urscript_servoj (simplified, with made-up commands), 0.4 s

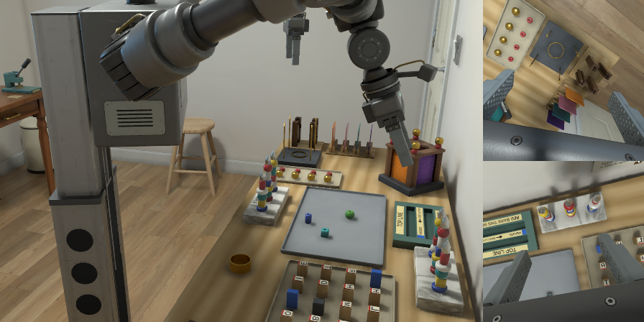R joints 123 33 -121 116 -71 -4 8, 561 -283 267, 39 -14 -91, -34 -94 0, 80. L joints -32 135 40 116 -70 32 149, 447 380 334, 0 0 -100, 0 100 0, 110. Torso joints 747. Camera 200 -1146 592, 6 93 -36, 100 -6 0
right: servoj([2.1505, 0.5784, -2.1065, 2.0183, -1.2461, -0.0742, 0.1430])
right: rq_move(70)
left: servoj([-0.5649, 2.3637, 0.6929, 2.0213, -1.2203, 0.5555, 2.6049])
left: rq_move(0)
set_torso([0.747])

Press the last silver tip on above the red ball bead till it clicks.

right: servoj([2.1787, 0.5649, -2.1097, 2.0561, -1.2482, -0.0510, 0.1875])
left: servoj([-0.5652, 2.3617, 0.6925, 2.0236, -1.2194, 0.5529, 2.6059])
set_torso([0.748])
